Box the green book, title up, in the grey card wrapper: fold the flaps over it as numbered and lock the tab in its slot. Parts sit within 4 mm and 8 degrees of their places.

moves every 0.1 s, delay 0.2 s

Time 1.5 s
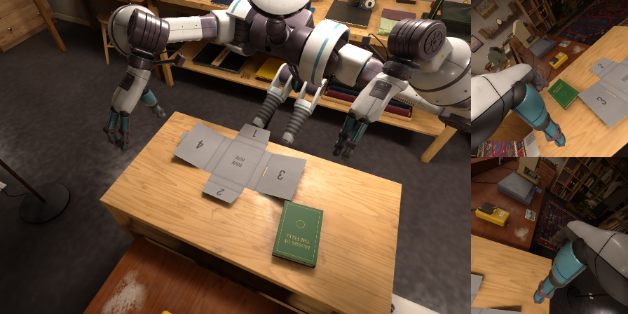C551 R434636386500600500440500420119t521486652i530630654m506630655e400628502 L576632376500600500560500580119t521514652i530370654m506370654e681647416

hold
B498502500
B494506500
B487511500
B480517500
B474522500
B470527500
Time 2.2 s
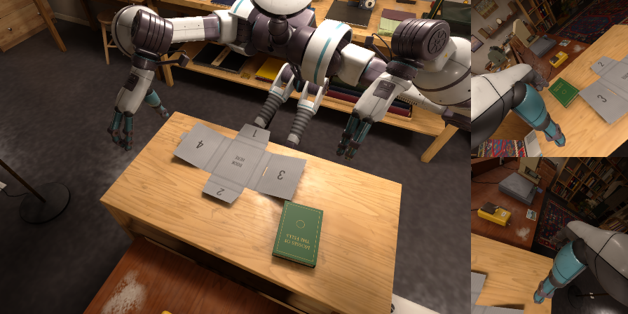C551 R439637387500600500440500420119t521486652i530630654m506630655e406628503 L581632377501600500560499580119t521514652i530370654m506370654e687647417

B465531500
B462534500
B459535500
B458537500
B457537500
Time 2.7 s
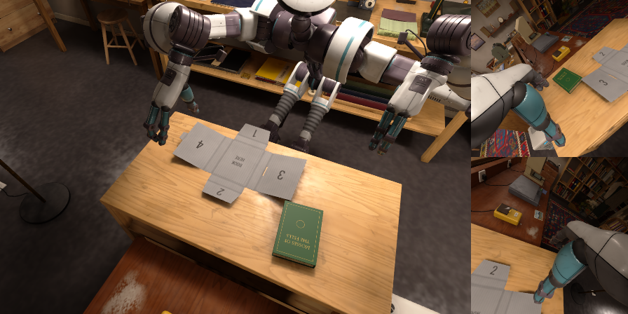C551 R464636392500600500440500420119t521486652i530630654m506630655e431628508 L606632382501600500560499580119t521514652i530370654m506370654e711647422

B458537500
B459535500
B462533500
B466530500
B471526500
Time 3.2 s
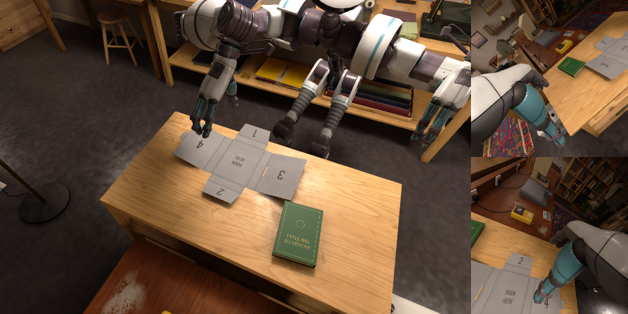C551 R493636398500600500440500420119t521486652i530630654m506630655e459628514 L635632388500600500560500580119t521514652i530370654m506370654e740647428

B476521500
B482516500
B488511500
B494505500
hold
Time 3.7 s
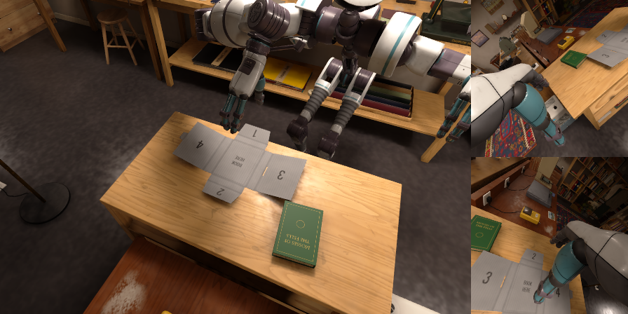C551 R508636401500600500440500420119t521486652i530630654m506630655e474628517 L651632392500600500560500580119t521514652i530370654m506370654e755647431

hold
hold
hold
hold
Lt500501500i500499500
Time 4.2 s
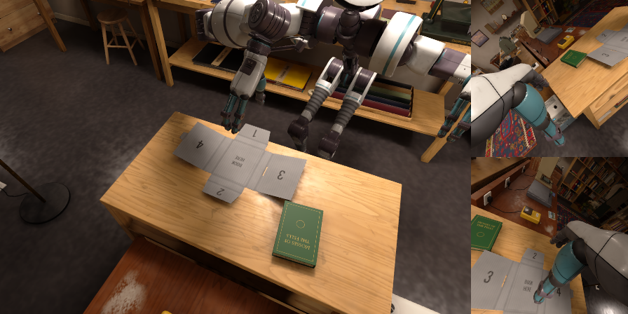C551 R508636401500600500440500420119t521486652i530630654m506630655e475628517 L650632392501600500560500580119t521514652i530370654m506370654e755647431

Lt500507497i500492496m500496498
Lt499517492i500483491m500486492
Lt501524485i500473481m500482488
Lt500522484i500475479m500476481
Lt499514486
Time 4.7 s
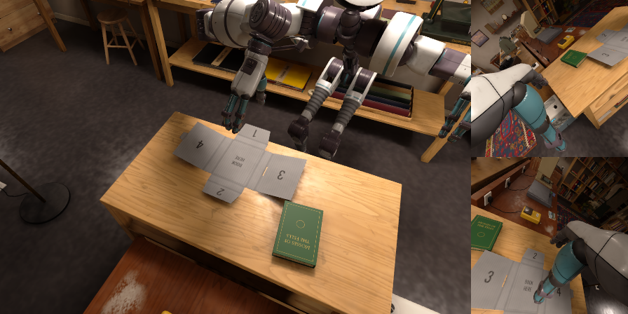C551 R508636401500600500440500420119t521486652i530630654m506630655e475628517 L650632392501600500560500580119t521525647i530361650m506361649e755647431

Lt499507492m500491491
Lt500502496m500496496
Li500499499
Lm500499499
hold
L500501498
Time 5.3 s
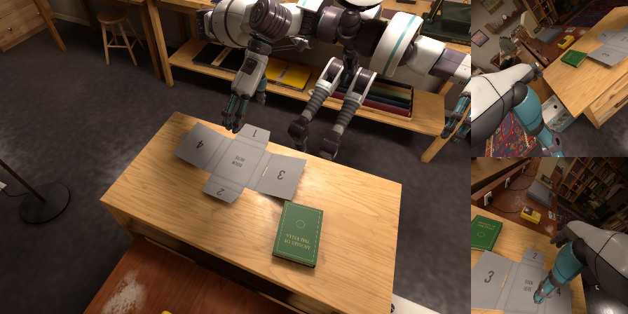C551 R508636401500600500440500420119t521486652i530630654m506630655e475628517 L650632392500600500560500580119t521544630i530340630m506340631e755647431

L500503496501501501500
L501504495502502501500
L501505493503502501500
L500506491503502502500
L500507490503503502500e496512496
L500508489503504502500e495514495
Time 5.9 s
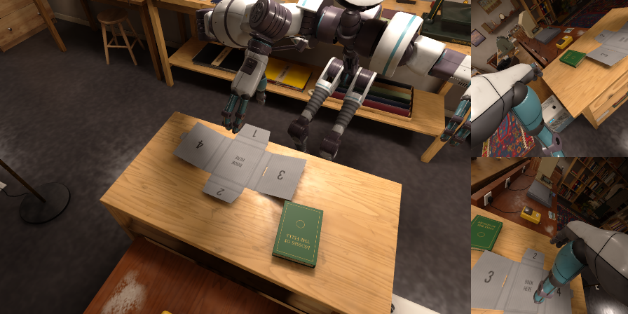C551 R508636401500600500440500420119t521486652i530630654m506630655e475628517 L651634390499600503562498579119t521544630i530340630m506340631e755649431

L499509487503504503500e494514495
L498512486504505503500e494515495
L497513485505505503500e493515494
L495514484505506503500e491517492
L493515483504507504500e490518492
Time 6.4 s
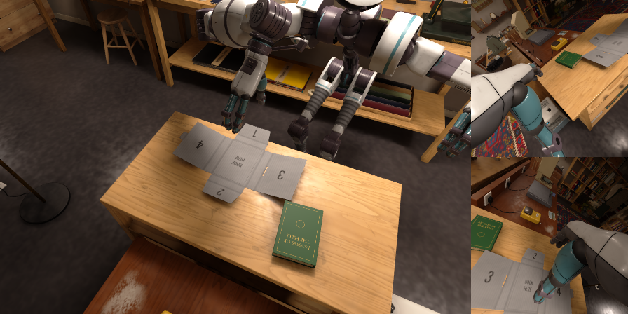C551 R508636402500600500440500420119t521486652i530630654m506630655e475628517 L650639383495599510568496573119t521544630i530340630m506340631e752657428

L491517482504507505500e489519492
L490518481504507505500e487518491
L487519481504508505500e485518489
L484520481504509505500e483518488
L480521481504509505500e480518486
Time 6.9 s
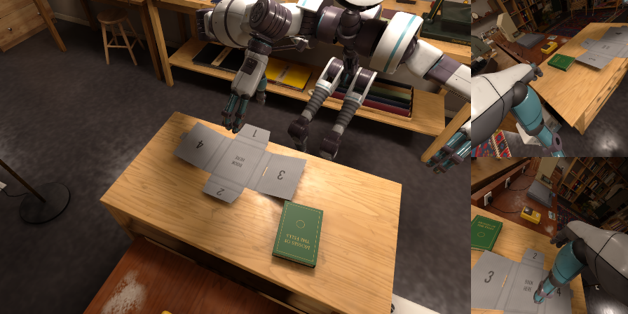C551 R508636402500600500440500420119t521486652i530630654m506630655e475628517 L646646375490598519577496564119t521544630i530340630m506340631e748664425

L477521481503510505500e478516485
L474522481503510505500e477515485
L471521482502510505500e477512485
L468521483502511505500e475511484
L465521484502511505500e472509483
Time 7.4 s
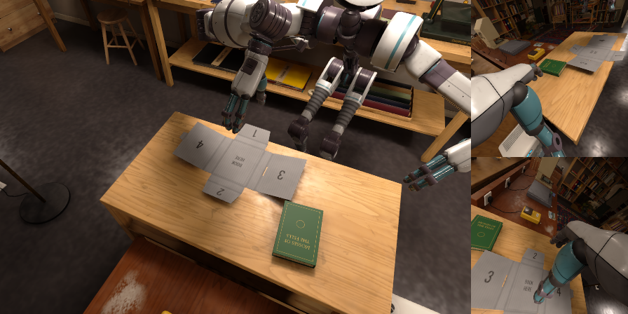C551 R508636401500600500440500420119t521486652i530630654m506630655e475628517 L633658365485595529588499547119t521544630i530340630m506340631e735674416

L462520485501511505500e471507483
L460520487500511504500e470504483
L459519488499511504500e469502483
L457517488499510504500e468499483
L456516490498510503500e469496484
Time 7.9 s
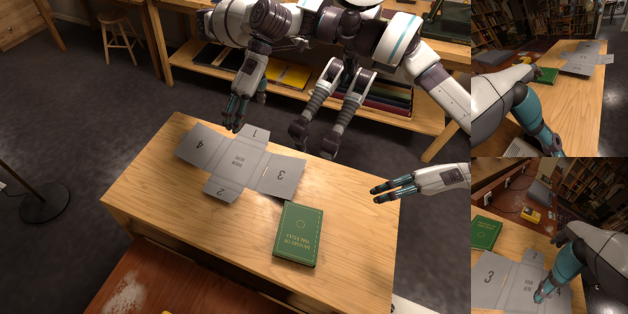C551 R508636401500600500440500420119t521486652i530630654m506630655e475628517 L616668358485593534595504530119t521544630i530340630m506340631e722678408

L456514492497510503500e468493484
L456512493497510503500e468491485
L457511493496510502500e467489485
L458510494495509501500e467487486
L460508494495508501500e469485488
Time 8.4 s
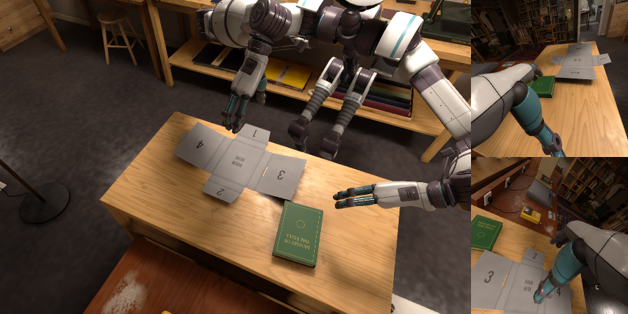C551 R508636401500600500440500420119t521486652i530630654m506630655e475628517 L593676352487593535599510510119t521544630i530340630m506340631e704675399

L462506495495508501500e470483489
L464505495494508501500e471482490
L466503494493507500500e472480491
L469501494493507500500e474479493
L472500494493506499500e475479494
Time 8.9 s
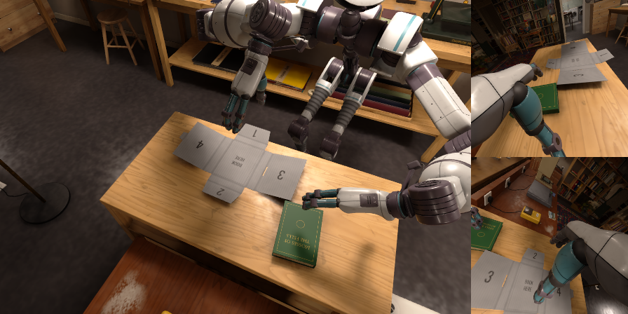C551 R508636401500600500440500420119t521486652i530630654m506630655e475628517 L571680349492596528599511491119t521544630i530340630m506340631e684665392

L475500493493505499500e476480495
L477499493493505499500e478478496
L480497492493505499500e479479497
L482496492493504499500e481482498
L485496493493504499500e485482499
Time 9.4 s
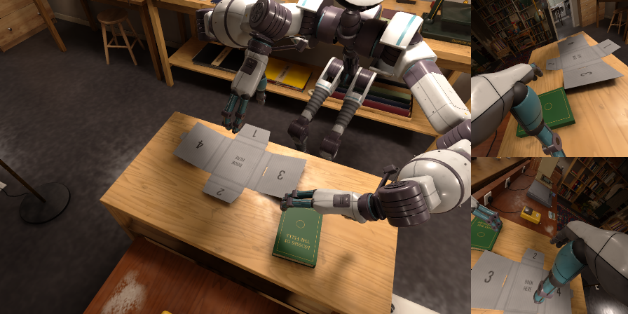C551 R508636401500600500440500420119t521486652i530630654m506630655e475628517 L558680345496598518598508480119t521544630i530340630m506340631e673656390

L487495493493503499500e486483499
L489494493494503499500e487484500
L491495493495502499500e489485500
L492496494495502499500e492487501
L494496494496502500500e494490501
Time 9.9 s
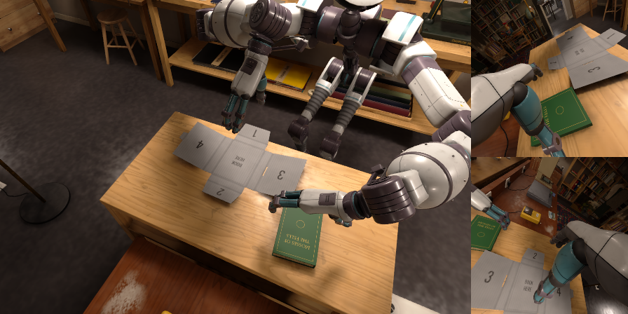C551 R508636402500600500440500420119t521486652i530630654m506630655e475628517 L550678340499600506596503472119t521544630i530340630m506340631e663645389

L495495496497501500500e496489501
L497498497498501499500
L498498498
L499499499499500500500
hold
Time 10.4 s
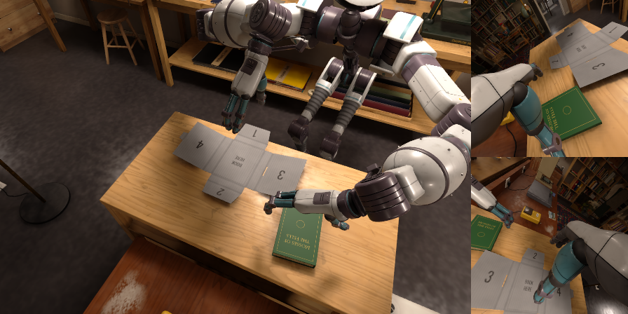C551 R508636402500600500440500420119t521486652i530630654m506630655e475628517 L547676337500600501595500470119t521544630i530340630m506340631e659641389

hold
hold
hold
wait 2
L499500500
hold
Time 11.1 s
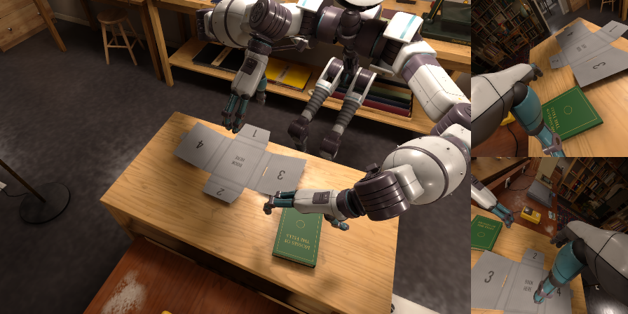C551 R508636401500600500440500420119t521486652i530630654m506630655e475628517 L547676337500600500595500470119t521544630i530340630m506340631e660641389

hold
hold
R491506506501502499500t500503501i500497501m500497500 L500503500t500496502i500503503m500503503
R481513513502505498500t500506501i500494501m500493500 L501507500t500494507i500507507m500507507
R467522522503508496500t500509501i500491501m500491500 L500511499t500491509i500510509m500509509
R458528529503510494500t500510500i500490500m500490500e483518532 L500514499t500489509i500511509m500510509
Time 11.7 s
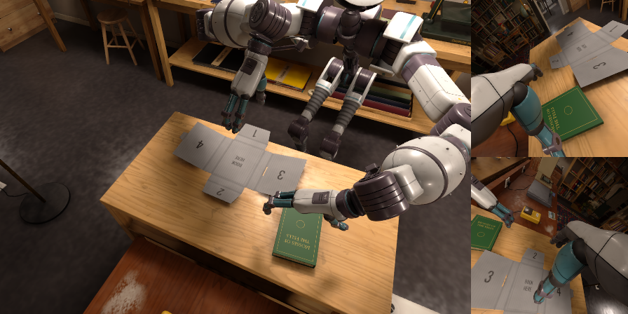C551 R507637402500600500440501420119t521487652i530629654m506630654e474629518 L547676337500600500595500470119t521543631i530341631m506340632e660641389

R454532533504511493500t500510500i500490500m500490500e483517536 L500517500t501492506i500503502m500502501
R454532533504512494500t500510500i500490500m500489500e485518535 L501518500t501496502i500502500m500501499
R455531532505512494500t500510500i500490500m500489500e487516535 L501516499t500506497i500500501m500502502
R455531531505511494500t500511500i500490500m500489500 L502517499t500503498i500502503m500504504
R454529531505512494500t500511500i500490500m500489500 L500513499t500499500i500503503m500504504
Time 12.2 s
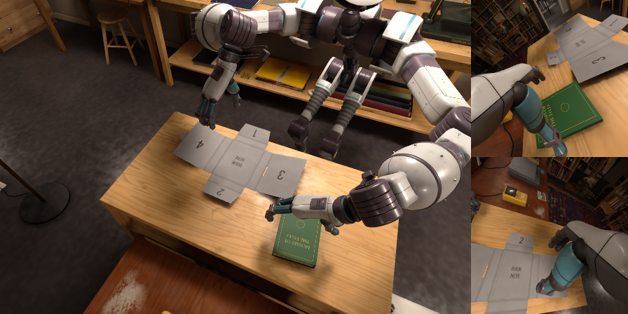C551 R487651417511599505427511433090t522503653i530612655m506614654e466637534 L547683337500600500595500470119t522530642i530351640m506350640e661644389

R454529532505513494500t500503500i500499500m500499500 L500510500t500496502i500504503m500504503
R455528532505512494500t500513499i500493499m500496499e494511528 L500504500t500495503i500503502
R457527530504512494500t500501500i500498500m500497500e495509526 Lt500493504i500506503m500503501
R464526526504510495500t500502500i500497500e496508522 Lt500501499i500501500m500501500
R471529521503508496500 Lt500500499i501500500
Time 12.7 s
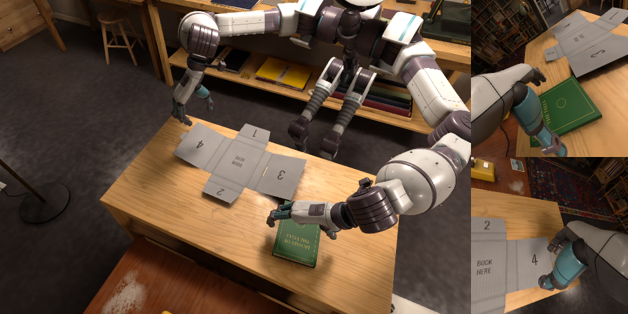C551 R461668435525596510416527454061t522519653i530599654m506601654e461646553 L547689337500600500595500470119t521529643i530356644m506356646e661647389

R479531514502506497500 Lt500495502i500504502m500503501
R485532510502504498500 L500500500t500501500i500499500m500499500
R491529506501502499500 Lt500501500
R494523504500502500500
R497513502
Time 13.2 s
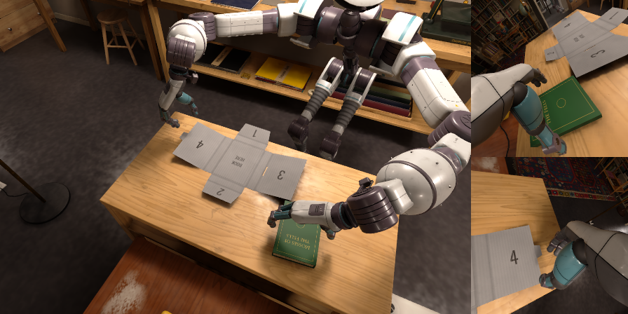C551 R449684444533594511413535466060t521518653i530598655m506599654e460653560 L547690337500600500595500470119t522527644i530358646m506357646e662648389

R499504501
hold
hold
L499507501t500497502i500503502m500503502
L499513502t500495503i500505503m500505503e501504500
L499516502i500505504m500505504e502504500
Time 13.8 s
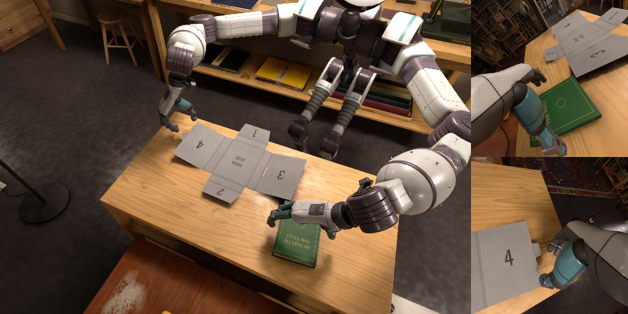C551 R448688445533594510412535467060t521518653i530598655m506599654e460655561 L548690337500600500595500470119t521527644i530357645m506356646e661648389

L499514502i500504503m500504503e502504500
L500512501i500505503m500505503
L500508500t500499501i500506504m500505503
Lt500498502i500506503m500505503
Lt500497502i500506503m500505503
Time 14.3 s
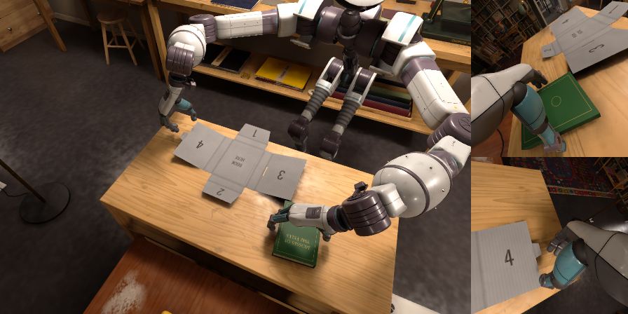C551 R448688445533594510412535467060t521518653i530598655m506599654e460654561 L547696338500600500595500470119t521522647i530363650m506363651e662650389

Lt500495503i500506502m500505502
Lt500494503i500501500m500505501
Lt500495502i500499499m500505500
Lt501499500i500498499m500505500
Lt500494502i500501501m500502501
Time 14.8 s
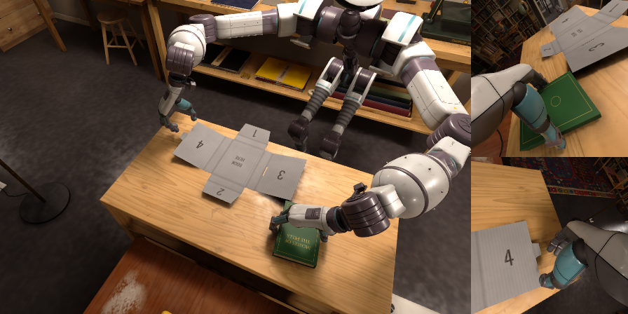C551 R448688445533594510412535467060t521518653i530598655m506599654e460654561 L547697338500600500595500470119t521518650i530371653m506371655e662651389

Lt500482505i500510503m500506501
Lt500469506i499518504m500510501
Lt500465505i499520504m500513501
hold
L500501500500501501500m500514501
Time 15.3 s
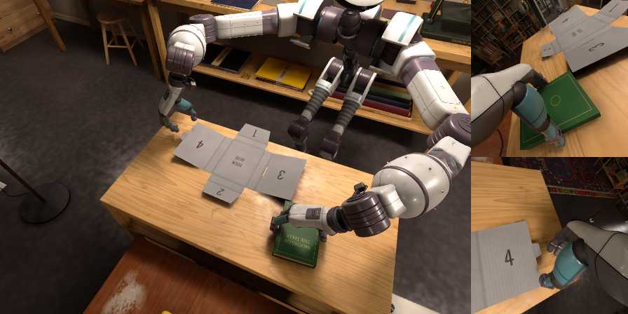C551 R448688445533594510412535467060t521518653i530598655m506599654e460654561 L547697338500600500595500470119t521514652i530371653m506372655e662650389

hold
L500501500500500501500
hold
hold
L499495497
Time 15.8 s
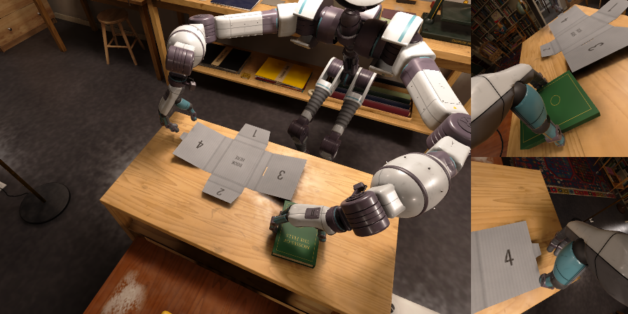C551 R448688445533594510412535467060t521518653i530598655m506599654e460654561 L547697338501600499595499469119t521514652i529371653m506372655e662650389

L498487495500500501500
L498474496
L498464501
L494467512e502484501
L488476524e504487501
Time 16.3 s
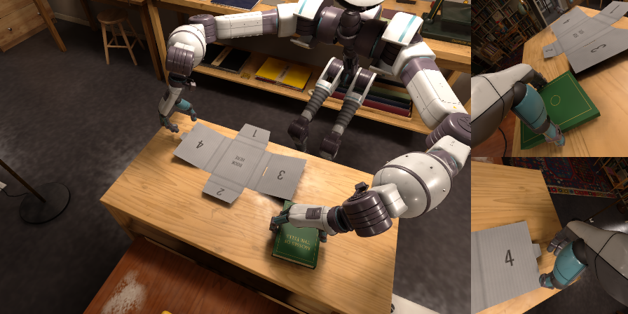C551 R448689444533594510412535467060t521518653i530598655m506599654e460654561 L546693336500600499595500469119t521514652i529371653m506372655e661649389

L481486535500501500500e501492500
L476490542500502501500e500495500
L473495547500502500500e495497500
L472498547500503500500e493498501
L471499547e490498501
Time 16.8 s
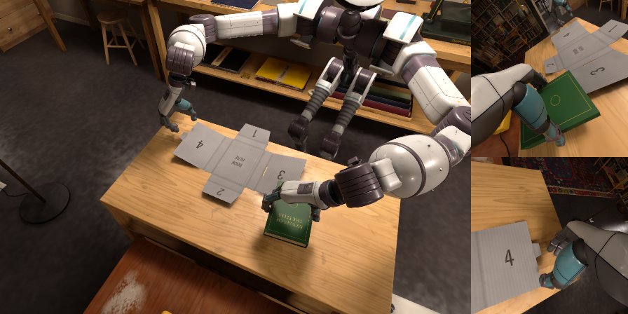C551 R448689445533594510412535467060t521518653i530598655m506599654e460654561 L538682352499600499595500468119t521514652i529371653m506372655e660643389

L472500546501503501500e486499500
L471499545501504501500e483498501
L471500545500504500500e481498502
L471499545500503500500e478497502
L471501545501503500500t500468505e478499503
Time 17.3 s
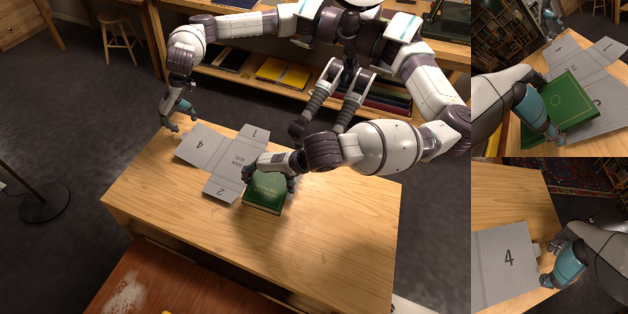C551 R448689445533594510412535467060t521518653i530598655m506599654e460655561 L524682374499600499593500464119t521514652i529371653m506372655e655642389

L472502542501503501500e477500503
L474502540500503501500e478497504
L476508539e479500504
L477511536500501500500e480503504
L483518527e484508503
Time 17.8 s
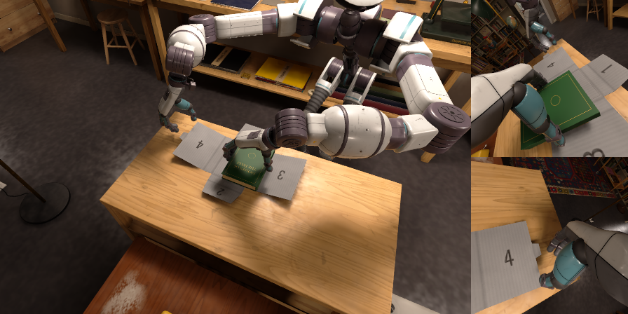C551 R448688445533594510412535467060t521518653i530598655m506599654e460654561 L508684398500600499591500458119t521514652i529371653m506372655e641641391

L490519516e492508501
Re500498500 L495517508e497508500
L498514505e500508500
L499506502e501503500
Le501502500
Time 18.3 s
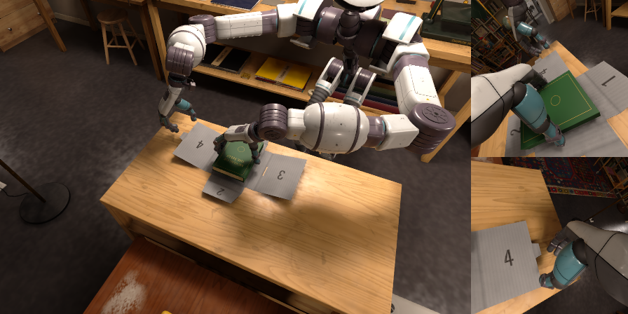C551 R448689444533594510412535467060t521518653i530598655m506599654e460654561 L501693409500600499591499458119t521514652i529371653m506372655e636645392

hold
Lt499468505i500519504
R501502500
R502505500501500499500 L501501500500501501500
R504510499 L501504500501501501500
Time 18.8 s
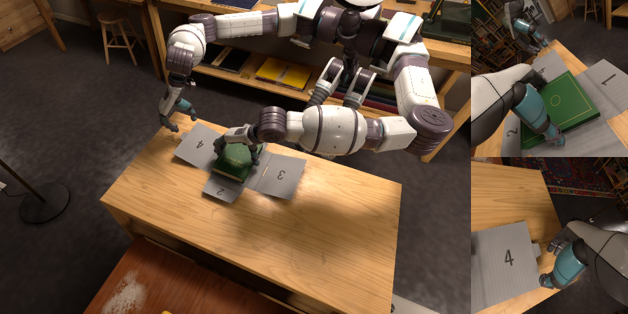C551 R448688445533594510412535467060t521518653i530598655m506599654e460654561 L501694409500600499591500458119t521514652i529371653m506372655e636645392

R506513498501500499500 L501506500
R508513497 L500504500
R511509496500501501500 L500502500
R512505495499501503500 L500502500
R508503496
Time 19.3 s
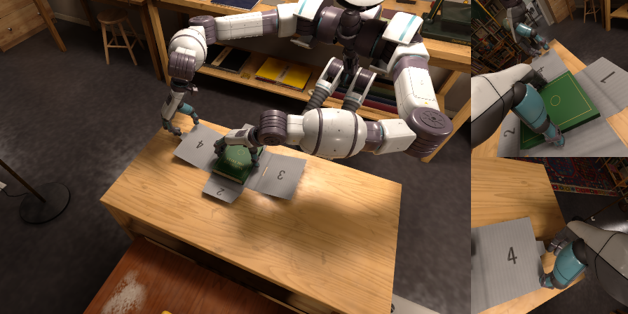C551 R450693444534593512413536467060t521518653i530598655m506599654e460656560 L501697409499600500590501457119t520514651i530371653m506372655e636647392

R503501498499500501500 L500502500
L500502500
hold
hold
hold
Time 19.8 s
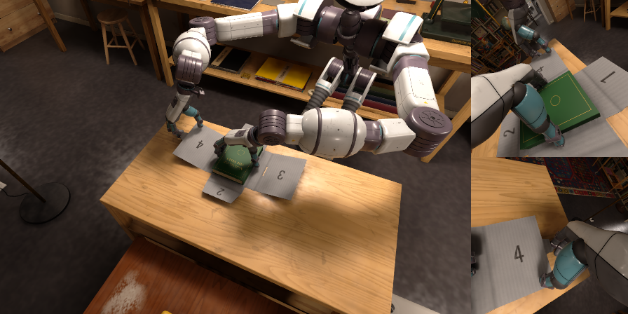C551 R453695442532594510411533468060t521518653i530598655m506599654e460657560 L501697409500600499590500457119t520514651i530371653m506372655e636647392

R499501500
Lt501468505
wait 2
R501502499498498505500 L500503500t501484504i500509503m500507501
R502504499495496511500 Lt500501500i500501500m500501500
R503506500492496515500 Li500500499m500499500
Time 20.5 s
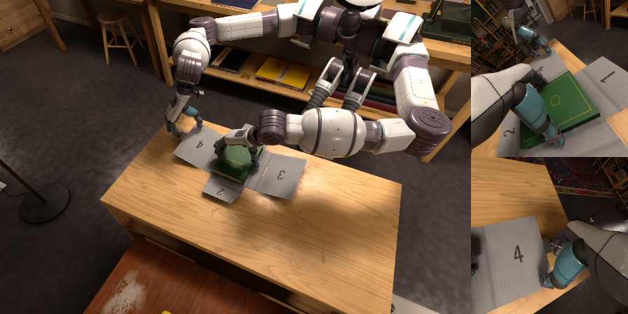C551 R453695442529595509411531466060t521518653i530598655m506599654e460657561 L501697409500600499590500457119t520514651i530371653m506372655e635647392

R503506500491496515500e499502520 Li500500499
R504506500491496515500 Lt500499500i500499499m500499500
R504505500492495514500 Li500499499m500499499
R504504499494492510500 L500500500t500503499i500495497m500495497
R503501497496488505500 L500497500t501508496i500488494m500490495
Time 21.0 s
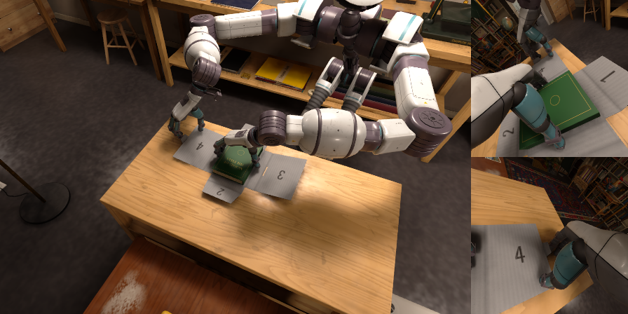C551 R454698442505600497409504458060t521518653i530598655m506599654e460659568 L501698409499600499590500457119t520517651i530369652m506370655e636648392

R503500495498485502500 L500487500t501508495i500488494m500491495e501491500
R503501495499483501500t500499500 L500478499t501503496i500493496m500495497e501486500
R503501495501484498500 L500475500500499500500t501500499i500499499m500499499
R502502496503486496500 L501479500500498500500t500499499i500502501
R501502496503491497500e500497498 L501482501501495502500i500502502
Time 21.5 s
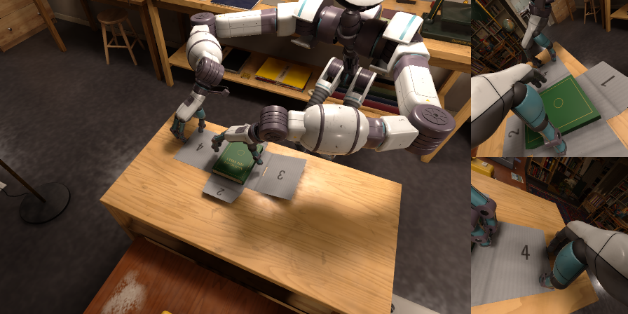C551 R455698440499600493422495437060t522518653i529599655m506599654e460660575 L501691409499600500590501457119t521524647i530357645m506360649e636645392

R501501498501496498500e500496499 L503486502502492503500i500502502
R502502499i501500500 L505488504502488504500i500502502
L507489506503485505500
R500502500501500500500 L507490506503483506500
Ri501499500 L508491506503482507500e526488497
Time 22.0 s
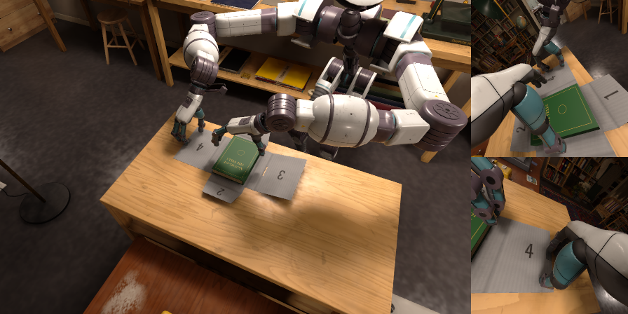C551 R456699439503600496430500429061t522517653i529598655m506599654e460659575 L502683411494600501595506471119t521524646i530360648m506360649e641640392

R500502500501501499500 L508492506503482507500e525486498
R499501500502503498500 L509492507503483506500
R498498501504508496500 L507493506503486505500
R496495502507512494500 L506496505503488505500
R495494502509514492500 L505497504502490504500
